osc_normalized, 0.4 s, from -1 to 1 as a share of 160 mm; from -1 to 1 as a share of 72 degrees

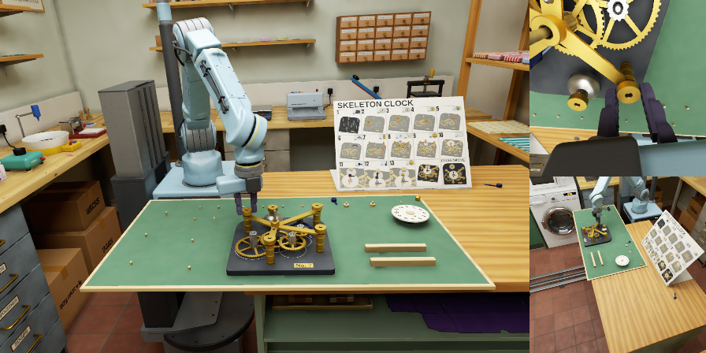R 282 -456 92, 0 0 -100, -95 -32 0, 24. Base. Camera 364 -1212 482, -6 92 -38, 100 4 -5

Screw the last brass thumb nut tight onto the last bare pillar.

[-0.017, -0.073, -0.001, 0.000, 0.007, -0.720, 0.56, 0.000, 0.000, 0.000]
